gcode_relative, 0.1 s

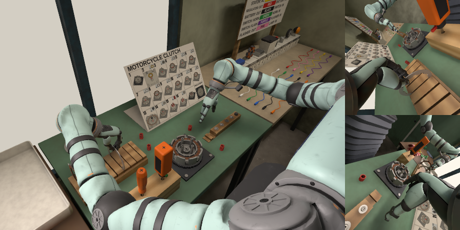R 453 -204 116, 0 0 -100, -9 100 0, 58, tips 13 -9 104, 13 87 105, 5 36 63. L 555 181 118, 0 0 -100, 0 100 0, 0, tips 13 -35 104, 20 -44 105, 5 -45 104. Base. Camera 77 412 709, 52 -56 -65, -70 -72 6

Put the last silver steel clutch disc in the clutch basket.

T1 G91 G1 X0.0 Y0.0 Z0.0 A0.0 B0.0 C0.0 S58.0
T2 G91 G1 X0.0 Y0.7 Z7.2 A0.0 B0.0 C0.0 S0.3
